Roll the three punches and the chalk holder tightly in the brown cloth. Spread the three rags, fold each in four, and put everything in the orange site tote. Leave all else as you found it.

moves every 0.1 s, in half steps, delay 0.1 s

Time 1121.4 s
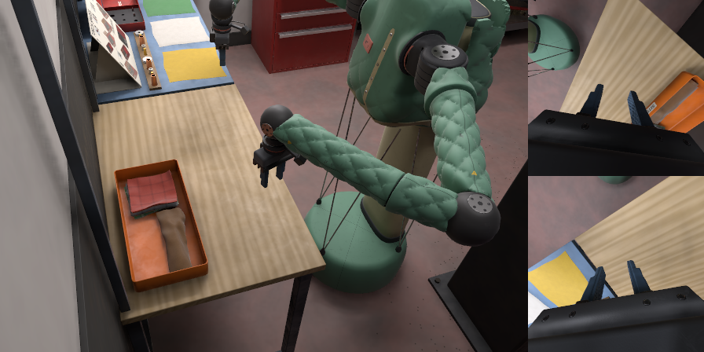C546 R472742629500600500504500400040e507687750 L516742475500600500421500439044e621689404

hold
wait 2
L500498503
hold
hold
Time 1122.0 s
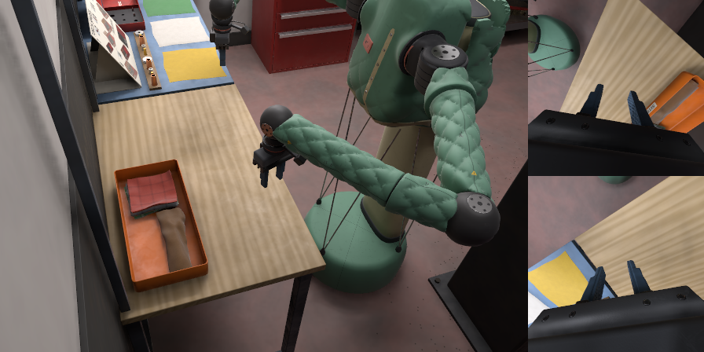C546 R472742629500600500504500400040e507687750 L516742475500600500421500439044e621689404

hold
hold
hold
hold
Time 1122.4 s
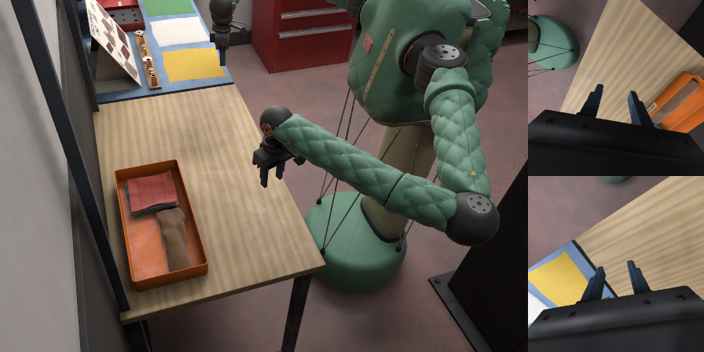C546 R472742629500600500504500400040e507687750 L516742475500600500421500439044e621690404

hold
hold
hold
